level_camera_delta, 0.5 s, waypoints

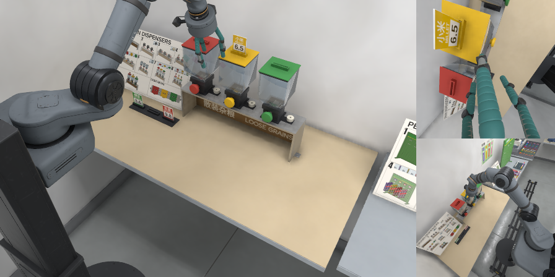R 2 758 1235, 17 95 26, 47 15 -87, 80. Base. Camera 1164, 0 69 72, 100 1 0

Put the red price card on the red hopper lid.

R390618512500500500500
